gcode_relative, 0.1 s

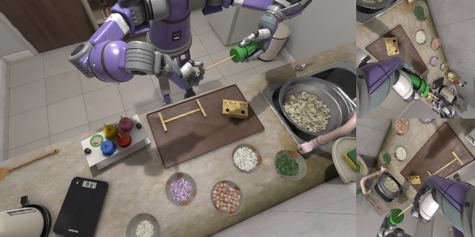R 468 -50 396, -16 98 -8, 18 -5 -98, 0, tips 18 38 106, 19 53 108, 6 45 63, -10 43 56. L 444 98 400, 14 -98 -12, -32 -16 94, 32, tips 14 -23 124, 23 -69 125, 6 -70 125, -10 -43 56. Base. Camera 814 -256 855, -42 13 -90, 34 94 -2

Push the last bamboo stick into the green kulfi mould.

T1 G91 G1 X0.0 Y0.9 Z0.0
T2 G91 G1 X0.0 Y0.0 Z0.0 A0.0 B0.0 C0.0 S16.5
